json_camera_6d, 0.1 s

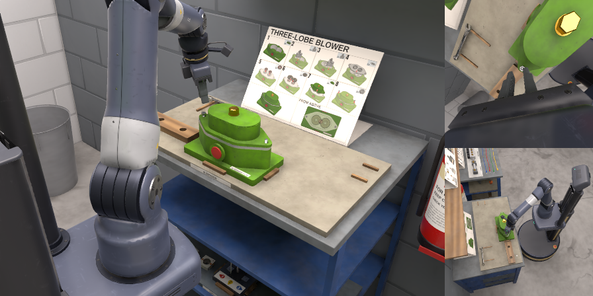R -53 -148 1198, 12 74 66, 26 61 -74, 21. Base. Camera 685, 0 -85 -53
{"arm": {"position": [-0.053, -0.148, 1.198], "rotation": [0.957, -0.263, 0.122, 0.263, 0.614, -0.744], "gripper": 0.021}, "base": [0.000, 0.000, 0.000]}

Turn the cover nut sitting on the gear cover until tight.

{"arm": {"position": [-0.053, -0.137, 1.204], "rotation": [1.000, -0.005, -0.022, -0.015, 0.560, -0.829], "gripper": 0.021}, "base": [0.000, 0.000, 0.000]}
